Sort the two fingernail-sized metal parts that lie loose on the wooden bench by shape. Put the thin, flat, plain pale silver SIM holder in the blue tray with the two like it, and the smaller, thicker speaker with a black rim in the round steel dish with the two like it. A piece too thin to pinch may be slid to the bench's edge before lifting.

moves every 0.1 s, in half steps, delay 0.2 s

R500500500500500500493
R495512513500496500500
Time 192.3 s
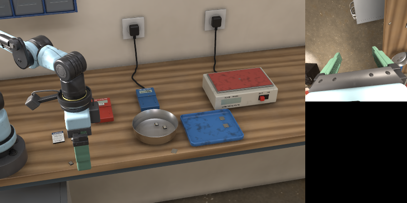C535 R455664437500600500482500598094

R485530536500492500482
R475548558500486500500
R471556571500482500490
R469562578500482500500
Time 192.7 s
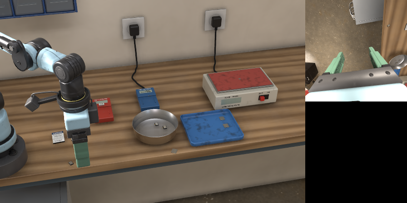C535 R453669442500600499478501597076

R467564580502482500490
R467562578502482502500
R469562578500482502490
R467564578500480500500
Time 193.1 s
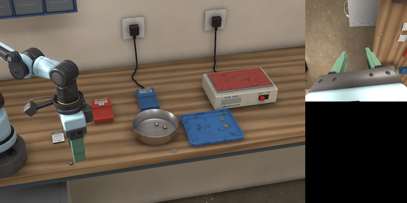C535 R446682458501600500465501594056

R469562578502480500490
R469562578502482502500
R468564576502482502495
R472570565502484500500
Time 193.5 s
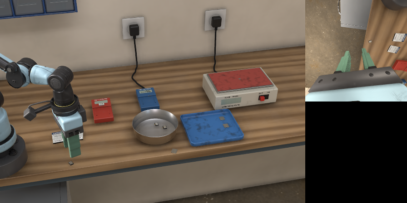C535 R440695475500600499452501587036

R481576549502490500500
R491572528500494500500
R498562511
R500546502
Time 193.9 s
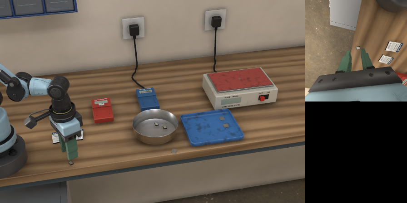C535 R434711487500600500443500582031

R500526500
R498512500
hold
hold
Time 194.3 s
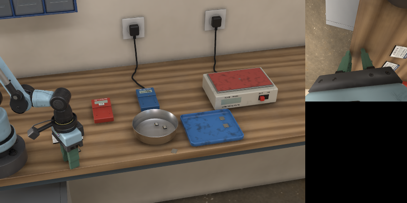C535 R434719488500600500443501582031

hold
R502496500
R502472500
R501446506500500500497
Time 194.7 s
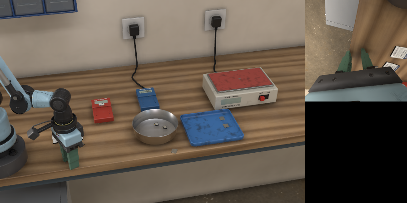C535 R434719488500600500443500582031

R504436530500502500500
R511444557
R516466578502504500500
R517492584502504500495
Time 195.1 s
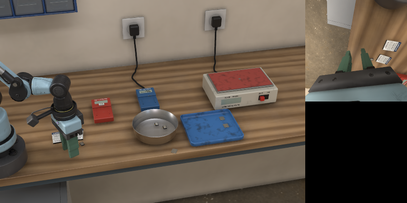C535 R435709492500600499443501582031

R513516563502504500500
R507530533
R503528514
R501518506
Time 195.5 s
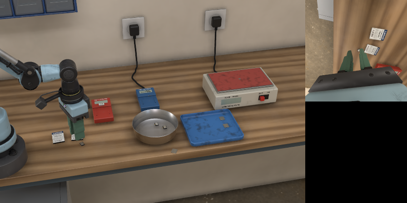C535 R438709506500600500446500584023

R500508502
hold
hold
R501518504
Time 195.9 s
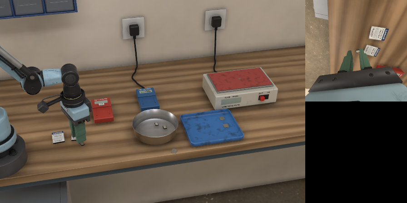C535 R438712507500600500446500584023

R500534508
R500532508
R499524506
R501516504
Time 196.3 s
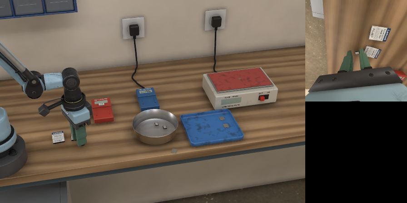C535 R438717508500600500446500584023

R500512502
R500508500
hold
hold
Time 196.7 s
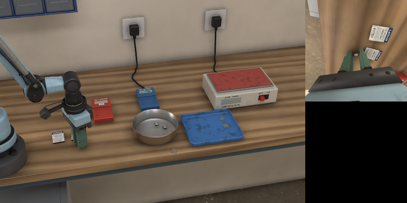C535 R438719509500600501446499584023

R500496500
R502486500498498500503
R508480498
R512482498498494500500
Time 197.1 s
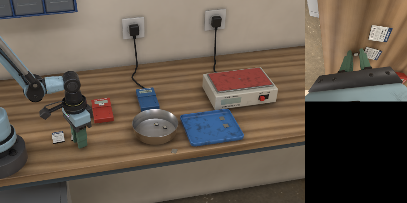C535 R438718509500600501446499584023

R510490498500466498500
R504498499500434500500
R500500500500418500500
R500500500500414500500
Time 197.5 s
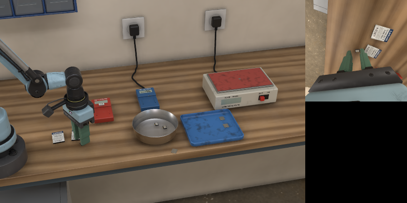C535 R440715509500600500432500573026

R500500500500414500500
R500500500500414500500
R500500500500414500500
R500500500500416500500
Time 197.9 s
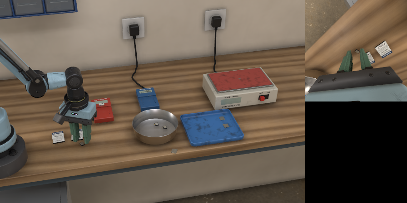C535 R440715509500600500402500519026

R500500500500414500500
R500502500500420500500
R500512500500450500500
R500522500
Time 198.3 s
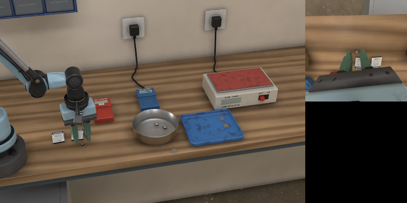C535 R440715509500600500409500458026

R500522500500498500500
R500516500
hold
R500502500
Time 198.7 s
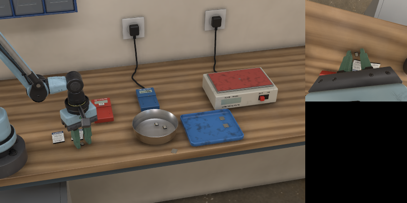C535 R440719509500600500416500445026

hold
hold
R500500500500500500474
hold
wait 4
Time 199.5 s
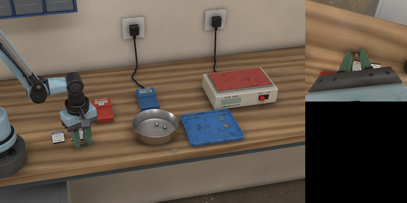C535 R440720509500600500416500445022

hold
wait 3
R500468500
R504434501
R519418504
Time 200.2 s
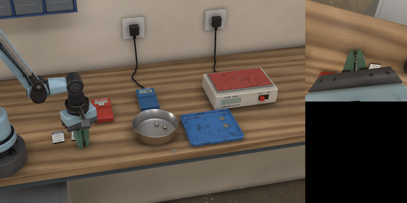C535 R440719509500600500416500445010

R542424508
R572452514
R596480520
R608496521
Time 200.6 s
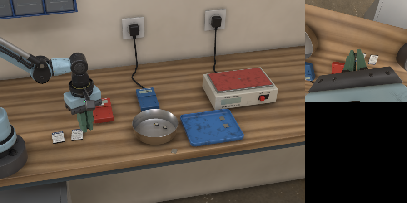C535 R446703510499600500416499445010

R608500521
R608500521
R608500521
R608502521
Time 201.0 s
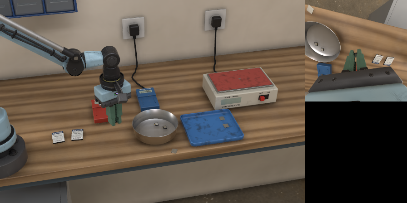C535 R468702514499600500416499445010

R602508520
R581534516
R553560512
R525568505
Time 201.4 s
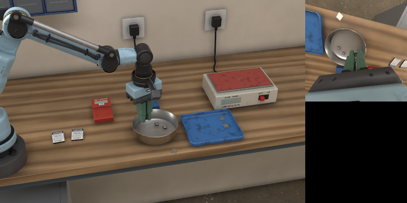C535 R492705518499600500416499445010

R508558500
R500540500
R500522500
R500510500
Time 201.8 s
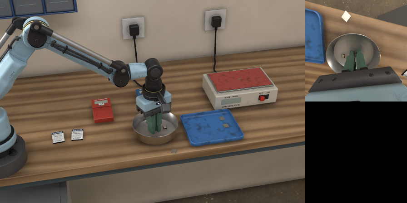C535 R495717519500600500416500445010

hold
hold
hold
R500500500500500500512
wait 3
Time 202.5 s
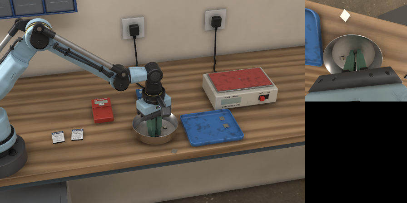C535 R495719519500600500416500445010

hold
hold
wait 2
R500468500
R500436500
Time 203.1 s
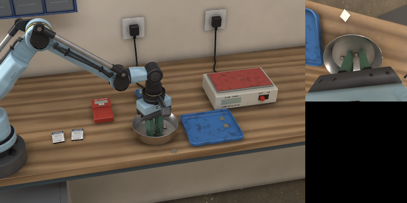C535 R495719519500600500416500445022

R505424493500508500500
R509428486500518500500
R514454477500528500500
R517484472500534500500
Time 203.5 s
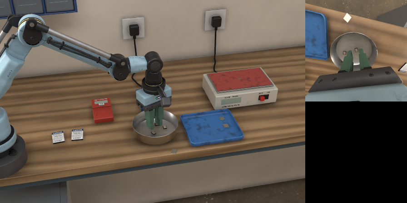C535 R496706518500600500414500449022

R520500469500538500500
R521502471500536500503
R521500471500536498500
R520500469500536498500
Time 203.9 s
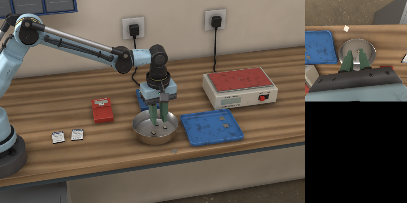C535 R499702513500600500405500468022

R520500469500536500500
R521500471500536500500
R521500471500538500500
R520500469500538500500
